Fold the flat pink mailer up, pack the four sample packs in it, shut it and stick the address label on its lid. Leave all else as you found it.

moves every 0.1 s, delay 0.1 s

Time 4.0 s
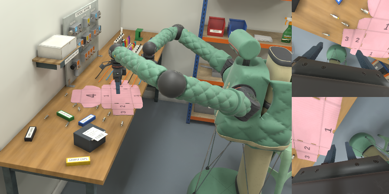C527 R518717723500600500581500559030e574663836 L477700658508600500499500600106e541636548

R500514494500519500500 L498518548500497499500e473507544
R500514494500519500490 L498519547500497499500e474509544
R500515493500518500500 L498521545501498498500e476511543
R500514493500517501492 L498522543501498499500e477513542
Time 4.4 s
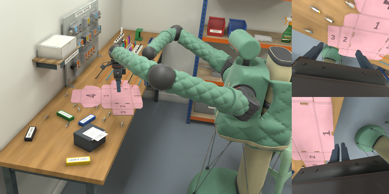C527 R518724720500600500594499533007e572664834 L476709679510599500494500600103e531636566

R501511494500515501500 L498526543500497499500e478516543
R501507496500511500500 L498526541500497499497e479518543
R501504497500506500500 L499529541501498499500e480521543
R501500498500502500500 L499527538501498499500e482522540
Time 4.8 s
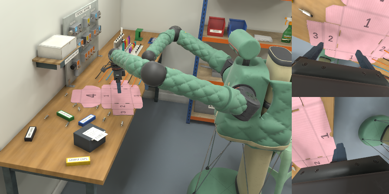C527 R518729718500600500599500513000e570665833 L475721699513599501490501600102e523641584

R501498499 L499520528e486519532
L500513518500499500500e490515523
L500506510e494511515
L501504507501499500500e495510512
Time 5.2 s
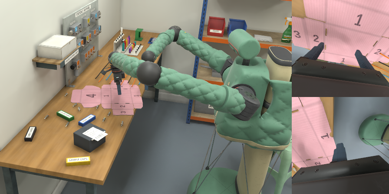C527 R517729718500600500599500513000e569665832 L475730710514599501488501599100e519646596

L500502503
hold
L501499500
hold
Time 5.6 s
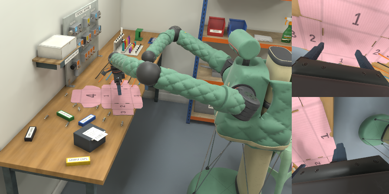C527 R518729718500600500599500513000e569665832 L474731712514599502488500599100e518647598

hold
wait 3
R502498498 L502497498
R502497498
hold
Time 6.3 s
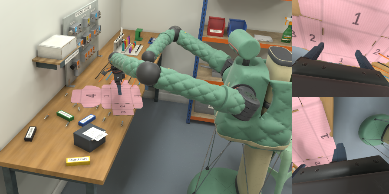C527 R518729718500600500599500513000e569665832 L475731712514599502488500599100e518647598

hold
hold
R498511498 L500506499500500496500
R496523498 L500513500501500492500
R494528498500501500500 L500520501502500490500
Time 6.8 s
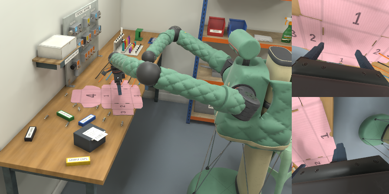C527 R518730718500600500599500513000e569666832 L475731712516599502488500599100e517648598

R495525498e493514497 L500521501502501490500
R498514499e495506496 L502519501501501492500
Re497503497 L504514500
L505511500
